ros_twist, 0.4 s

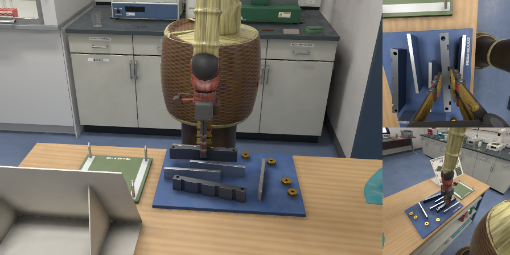R 109 -471 68, 0 0 -100, -22 98 0, 20. Base. Camera 407 -1542 749, -27 84 -48, 95 30 0

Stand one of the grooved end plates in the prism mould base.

twist: {linear: {x: -0.099, y: -0.044, z: 0.140}, angular: {x: 0.00, y: -0.01, z: -0.49}}
gripper: {position: 0.000}
cmd_vel: {linear: {x: 0.000, y: 0.000}, angular: {z: 0.000}}
